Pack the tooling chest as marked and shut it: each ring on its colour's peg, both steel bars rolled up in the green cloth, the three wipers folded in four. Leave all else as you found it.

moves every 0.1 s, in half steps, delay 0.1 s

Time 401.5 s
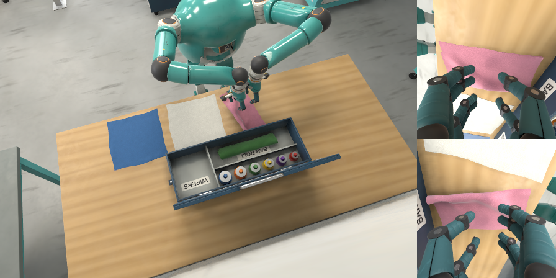C567 R536774413504600506450497587040t500471646i512528646m488528647e459709413 L550776423492600500549503413041t500529646i512472647m488472647e615702464

R501530497 L500530500
R501538497 L500538500
R501540497 L500540500e497512492
R502540499 L500540500e497510492
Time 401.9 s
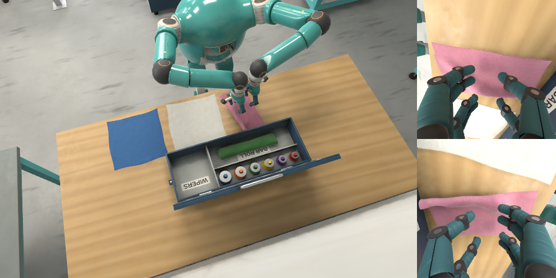C567 R537782413504600507451496587040t500471646i512528646m488528647e460713411 L550784423493600500549504413041t500529646i512472647m488472647e614704462

R500532500 L500532500
R500522500 L500522500
R500514500 L501512502
L500504500
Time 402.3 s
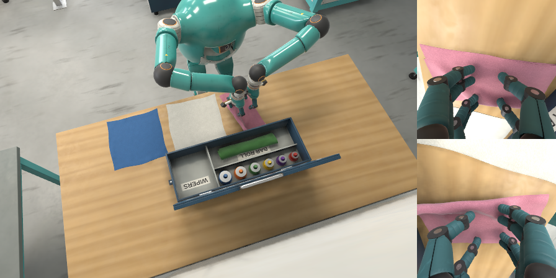C567 R537787413504600507451496587040t500471646i512528646m488528647e460715411 L550789423493600500549504413041t500529646i512472647m488472647e614706461

hold
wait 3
R500504500 L500504500
R500508500 L500508500
R500510500 L500510500
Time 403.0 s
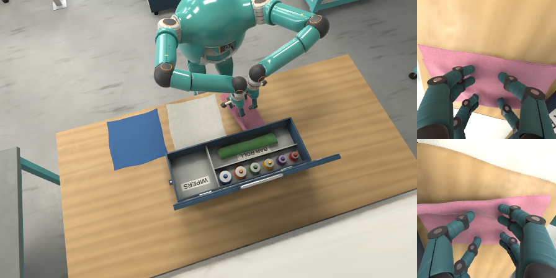C567 R537788412504600506451497587040t500471646i512528646m488528647e461716411 L550790423493600500549503413041t500529646i512472647m488472647e614707461

R500508500 L500508500
R500506500
hold
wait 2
Rt500505500i500495500m500495500 L500502500t500494500i500505501m500506500
